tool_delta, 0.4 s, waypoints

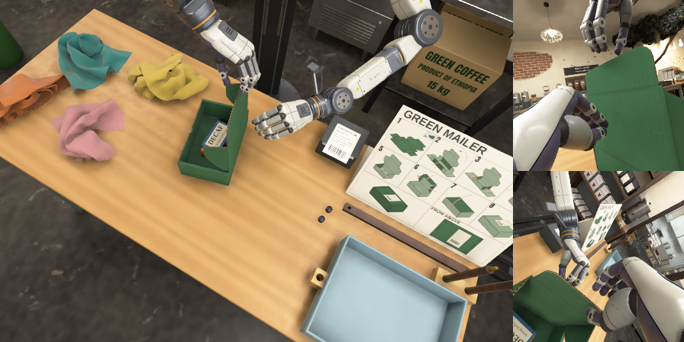R -4 579 497, 2 96 -28, 97 -9 -23, 27, tips 15 25 125, 21 68 125, 4 68 125, -13 69 121, -27 70 109. L 58 723 485, -83 54 -12, 40 73 56, 0, tips 14 -43 124, 22 -52 126, 4 -51 125, -12 -51 122, -27 -53 109. Base. Camera 884, 6 90 43, 100 -7 0

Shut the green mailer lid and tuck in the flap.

R500500501500500500501t500500500i500500500m500500500r500500500l500501500 L488492504503507492500t501497499i500503499m500501500r500500500l500500500 B500500500
